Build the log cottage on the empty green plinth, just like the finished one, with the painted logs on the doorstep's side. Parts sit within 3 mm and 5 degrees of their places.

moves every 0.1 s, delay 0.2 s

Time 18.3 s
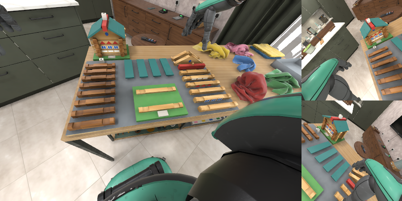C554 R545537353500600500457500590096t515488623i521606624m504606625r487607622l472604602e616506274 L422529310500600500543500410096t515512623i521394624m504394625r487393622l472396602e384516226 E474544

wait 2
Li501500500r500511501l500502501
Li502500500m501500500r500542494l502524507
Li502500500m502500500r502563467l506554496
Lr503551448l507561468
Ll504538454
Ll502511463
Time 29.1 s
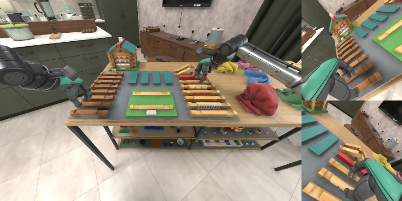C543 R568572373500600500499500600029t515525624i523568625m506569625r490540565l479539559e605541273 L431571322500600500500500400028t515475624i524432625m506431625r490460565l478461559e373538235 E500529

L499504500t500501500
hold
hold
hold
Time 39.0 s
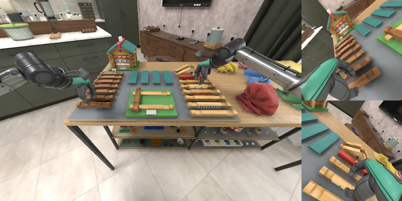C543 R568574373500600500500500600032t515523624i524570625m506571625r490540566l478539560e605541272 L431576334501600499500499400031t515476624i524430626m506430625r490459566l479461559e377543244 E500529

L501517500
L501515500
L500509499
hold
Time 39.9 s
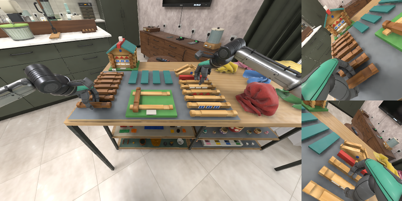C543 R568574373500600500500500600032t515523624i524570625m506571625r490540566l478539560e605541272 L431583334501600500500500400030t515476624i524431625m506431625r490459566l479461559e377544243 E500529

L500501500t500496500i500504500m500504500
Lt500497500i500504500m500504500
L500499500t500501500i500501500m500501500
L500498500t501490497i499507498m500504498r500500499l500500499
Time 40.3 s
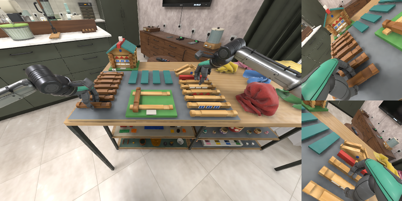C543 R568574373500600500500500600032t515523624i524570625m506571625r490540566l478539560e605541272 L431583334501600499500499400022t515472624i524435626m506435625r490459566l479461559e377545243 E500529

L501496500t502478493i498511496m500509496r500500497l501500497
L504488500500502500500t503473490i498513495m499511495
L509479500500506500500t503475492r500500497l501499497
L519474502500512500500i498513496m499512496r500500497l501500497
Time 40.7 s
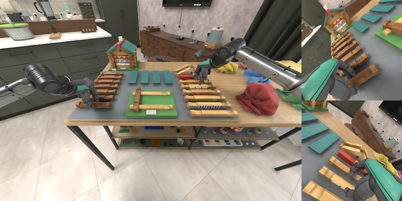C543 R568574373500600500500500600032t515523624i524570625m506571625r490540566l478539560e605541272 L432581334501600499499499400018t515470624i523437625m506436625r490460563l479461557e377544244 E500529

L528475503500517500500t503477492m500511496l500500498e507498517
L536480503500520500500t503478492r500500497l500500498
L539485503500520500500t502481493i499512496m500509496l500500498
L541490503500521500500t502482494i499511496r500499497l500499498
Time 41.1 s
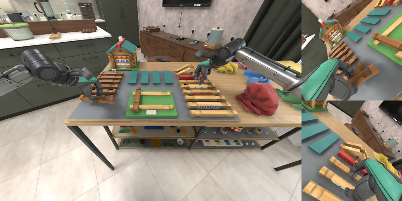C543 R568574373500600500500500600032t515523624i524570625m506571625r490540566l478539560e605541272 L440573335501600499482499402018t515470624i523437625m506436625r490460561l479461555e379544248 E500529

L541493503500521499500t502484495i499510497m500508497l500499498
L541494503501521499500i499509497m499507497r500499498
L542496504501520499500t502485496i499508498l500499499
L542497504500520500500r499499499
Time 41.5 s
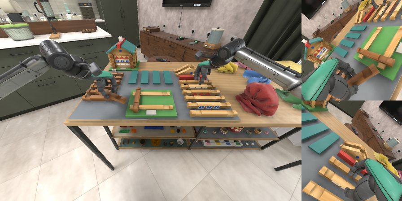C543 R568575373500600500500500600032t515523624i524570625m506571625r490540566l478539560e605541272 L456569336500600499454499411019t515471624i524437625m507436625r490459558l479460552e385546258 E500529

L542498503500520500500l500499499
L542499503500520500500r499499499
L542500503500520499500m500506498r500499499e526500523
L541499503501521499500
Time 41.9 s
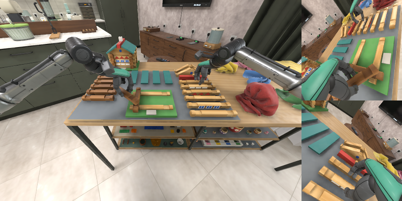C543 R568575373500600500500500600032t515523624i524570625m506571625r490540566l478539560e605541272 L473568337500600499431499427019t515471624i524437626m506437625r490458556l478459551e394549269 E500529

L541500503501521500500
L542499503500520500500t501486496
L542500503500520500500t501487496
L542499503500520499500i499508498
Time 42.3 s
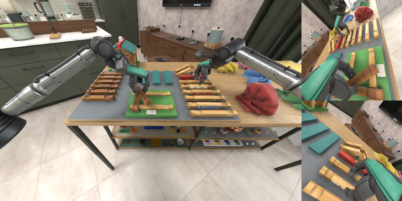C543 R568574373500600500500500600032t515523624i524570625m506571625r490540566l478539560e605541272 L492568339499600499411499453019t515471624i524437626m506436625r490457556l478458551e409549280 E500529

L541501503500520500500
L541504503500520500500t502486496
L538508503501520500500
L529514502501517499500
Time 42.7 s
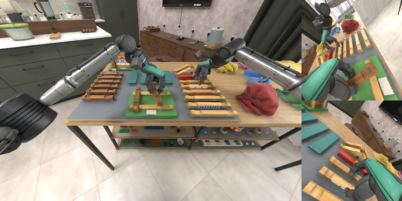C543 R568574373500600500500500600032t515523624i524570625m506571625r490540566l478539560e605541272 L507569340499600499403499477019t515471624i524437626m506436625r490457556l478458551e421548286 E500529

L517515501501513499500
L507511500500507500500
L502504500500503500500
hold
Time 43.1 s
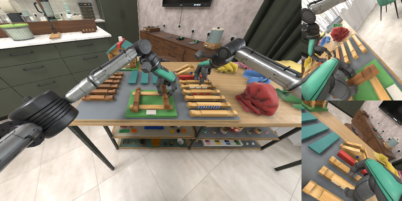C543 R568574373500600500500500600032t515523624i524570625m506571625r490540566l478539560e605541272 L518574341499600499400499499019t515471624i524437626m506436625r490457556l478458551e435549289 E500529

hold
hold
R503505498500501500500 L501503499500499500500
R505510497 L502507499500498499500
R505516497499500501500 L502509499
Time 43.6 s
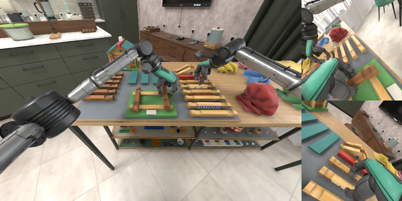C543 R568574373500600500500500600032t515523624i524570625m506571625r490540566l478539560e605541272 L518574341499600499400499500019t515471624i524437626m506436625r490457556l478458551e436549289 E500529

R502516498 L501508500
R500516499 L500506500
R500512500 L499505500
R500507500 L499503499
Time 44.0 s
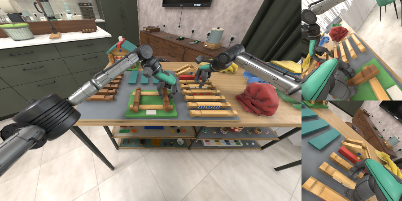C543 R570580372499600500500500600032t515523624i524570625m506571625r490540566l478539560e606543271 L518578341500600499400500498019t515471624i524437626m506436625r490457556l478458551e435551289 E500529

Re501497500
Le499496501
L500500500
hold
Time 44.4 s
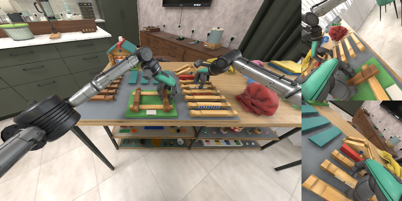C543 R570583372500600500500500600032t515523624i524570625m506570625r490540566l478539560e606543271 L518579341500600499400500498019t515471624i524437626m506436625r490457556l478458551e435551289 E500529

hold
hold
Rt500502500i500497500m500497500 Lt501489497i499506498m500505498
R500500500t500504500i500495500m500495500 L500501500t500496499i500502499m500502499
Rt500504500i500495500 Lt500501500i500499500m500499500
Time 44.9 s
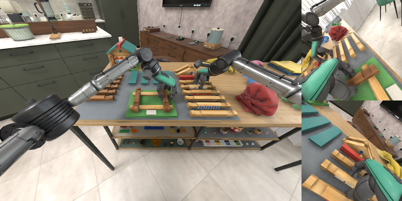C543 R570584372499600500500500600032t515523624i524570625m506570625r490540566l478539560e606543271 L518579341500600499400500498019t515471624i524437626m506436625r490457556l478458551e435551289 E500529

R500501499t500504500i500494500m500495500 L500500500t500501500i500499500m500499500
Rt500503500m500496500 L500499500t500502500i500498500m500498500
R500499500t500503500i500499500 L500496499499499500500t500502500i500497500m500497500
Rt500505499i499496499m500498499 L498487499500498500500t500505500i500494500m500495500r500501501l500501501
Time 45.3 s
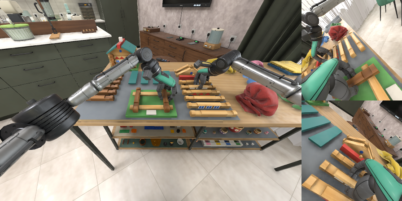C543 R570584372499600500500500600022t515527624i524565626m506565625r490540566l478539560e606544271 L518580341500600499400500498022t515473624i524435626m506435625r490457556l478458551e435551289 E500529

R499497499t501517495i499491497m500493497r500500497l500500498 L494477500500495500500t500503500r500503503
R496489497t503526490i498486495m500488494l501500497 L483469501500489500500r500502506l500501504
R491479494t503523492i498488496m500489495r500500497 L473468501500483500500r500501504
R478474487i498487496r500500497l501501497 L463473502500480500500r500500503l501501506
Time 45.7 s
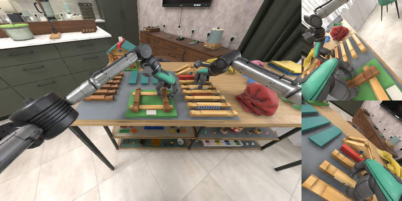C543 R570584372499600499500501600020t515529624i524563626m506564625r490540565l478539559e606543271 L517575341500600499400500495031t514476624i524430626m506430625r490459557l478459551e434549289 E500529

R466475479t502521493i498488496m499489496r500500497 L458480502500480500500r500500502l501500503
R457479473t502520493m499490496r500500497l500500498 L454487501500480500500r500500502l500500503
R454483471t502518495i499489497m499491497r500500497l500500498 L453491501500479500500r500500502l500500502
R452487470t502517495i499490497l500500498 L453495501500479501500r500500502e463497482
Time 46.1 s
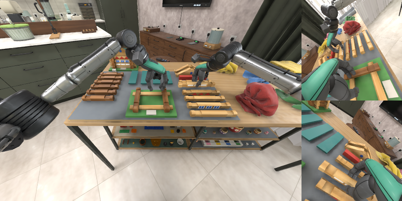C543 R560574366499600500500500600018t515530624i523563625m507563625r490540561l479540555e606541271 L502564342501600499406500467032t514477624i524429626m506430625r490460562l479460557e417547285 E500529

R451490470t502516495m500492497r500501497l500501498 L453497502499480501500r500500502e465496481
R451492469t502515496i499492497m500493497l500501498 L453498502499480500500r500500502e467496480
R451494469t502514496 L453500502500480500500l501501501
R451493470t501513497i499493498r499501499l500501499e482496515 L453500502500480501500
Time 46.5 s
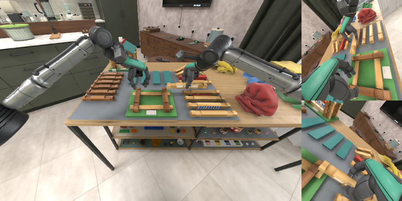C543 R543570356500600500500500600019t515529624i524563626m506563625r490540558l479540553e604541273 L485562343500600499417500444032t514477624i524429626m506430625r490460564l478460559e406546279 E500529

R451494470l500501499e479495516 L453500501500480501500
R451494469t501514496m499494498r500502499e476495517 L453500501500479500500
R451495469 L453499502500479500500
R454499471 L453500503499480500500
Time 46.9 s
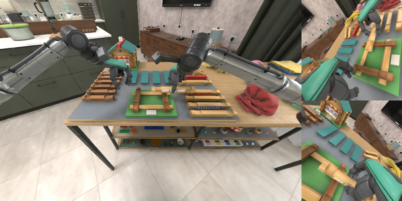C543 R521567342500600500500500600019t515528624i524563625m507563625r490541556l478542551e594539281 L464562343501600500439500421032t514477624i524429626m506430625r490460566l479461560e392545267 E500529

R459504475 L453500503499480501500
R471511482 L454501504500480501500
R483514489t502513497 L456504505500479501500
R493510495 L465517505500480500500
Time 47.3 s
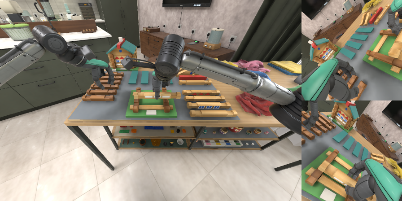C543 R503567331500600500500500600019t515529624i524563625m506563625r490543556l478542551e583540286 L445562345501600499465500406032t514477624i524429626m506430625r490460566l479461560e385543259 E500529

L476530504500481501500
L488533502500484501500
Rt501512497m500495498 L495527500500487501500
L500515499500493500500
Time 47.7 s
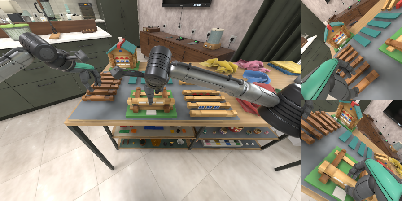C543 R500571329500600500500500600019t515529624i524563625m506563625r490543556l478542551e582541287 L432568346501600499488500401032t514477624i524429626m506430625r490460566l479461560e382544255 E500529

hold
Ri499494498 L501500500
hold
hold
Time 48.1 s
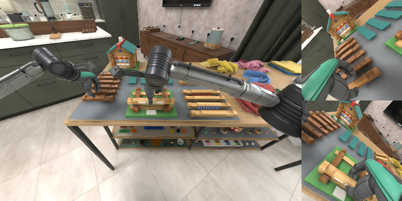C543 R500571329500600500500500600019t515529624i524563625m506563625r490543556l478542551e582541287 L431576347501600499500499400032t514477624i524429626m506430625r490460566l479461560e382546254 E500529

R501502502501500500500
R501504503502501500500
R501506502502501500500
R500506501
R500507500501500500500
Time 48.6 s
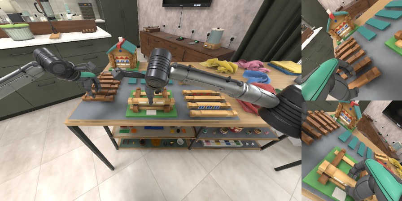C543 R500572330500600502501498600019t515529624i524563625m506563625r490543556l478542551e582542287 L431576347501600499500499400032t514477624i524429626m506430625r490460566l479461560e382546254 E500529

R500507500t501513496i499493498m500494498
R500507500
R500506500
hold
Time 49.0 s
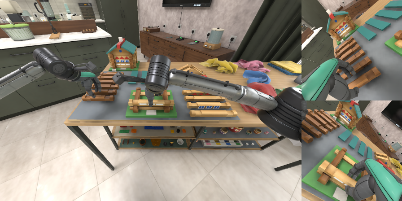C543 R500575330500600503501497600019t515529624i524563625m507563625r490543556l478542551e583543286 L431576347501600499500499400032t514477624i524429626m506430625r490460566l479461560e382546254 E500529

hold
Rt502514496m499493497
hold
hold
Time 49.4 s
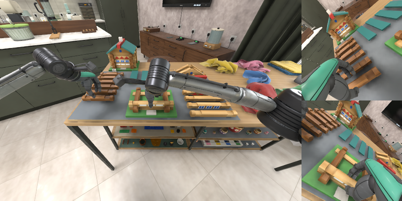C543 R500576330500600503501497600019t515529624i524563625m507563625r490543556l478542551e583544286 L431576347501600499500499400032t514477624i524429626m506430625r490460566l479461560e382546254 E500529

Rt502515496i498492498
hold
R500499499
hold
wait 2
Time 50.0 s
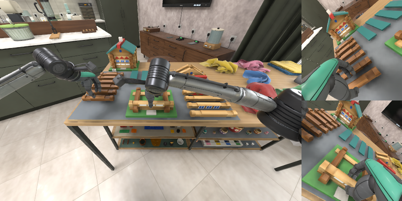C543 R500576330500600503501497600019t516529624i523563626m506563625r490543556l478542551e583544286 L431576347501600499500499400032t514477624i524429626m506430625r490460566l479461560e382546254 E500529

Rt501507498i500496499m500497499
R500500500t500499500i500499500m500499500
Ri500501500m500501500
R500499499t500499500i500502500m500502500
R500498499t500499500i500503500m500503500e500495501
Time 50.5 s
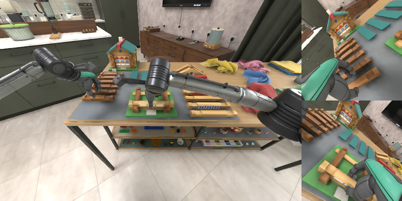C543 R500576330500600503501497600021t515527624i524563626m506563626r490543556l478542551e583544286 L431576347501600499500499400032t514477624i524429626m506430625r490460566l479461560e382546254 E500529

R501496500t500498500i500503500m500503500
R504489500t500496500i500505500m500505500r500500503l501498502
R509482499r500499504l500499503
R525483497t500498500r500498507l500498506
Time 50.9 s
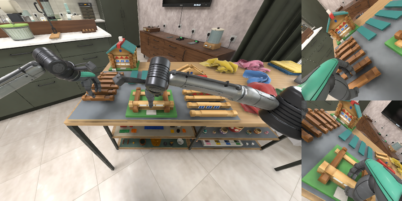C543 R501574330500600503501497600028t515525624i524568626m506568626r490543556l478541551e584542286 L431576346501600499500499400032t514477624i524429626m506430625r490460566l479461560e382546254 E500529

R541489495l500499504
R553496495499500500500r499500503
R557499495r500500502l500500502e547497467
R558500495r500500502e546495462 Le499496499
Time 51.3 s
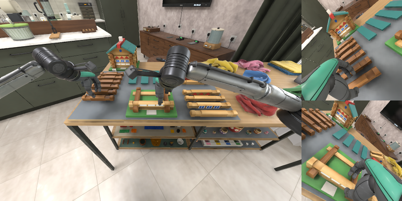C543 R515569329500600503501497600032t515523624i524570626m506570626r490541563l478539557e596541280 L431576347501600499500499400032t514477624i524429626m506430625r490460566l479461560e382546254 E500529

R558499494499500499500
R557500494r500500502l501500501
R558501494r500499501l501500501
R557501493499500500500
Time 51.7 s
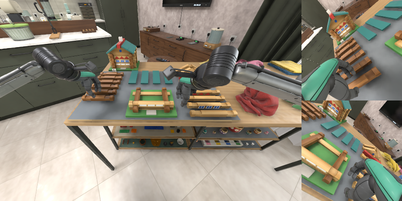C543 R536569327500600502501498600032t515523624i524570626m506570626r490541565l478540558e610540268 L431576347501600499500499400032t514477624i524429626m506430625r490460566l479461560e382545254 E500529

R557500492
R552504491499500500500
R546509491
R531514493
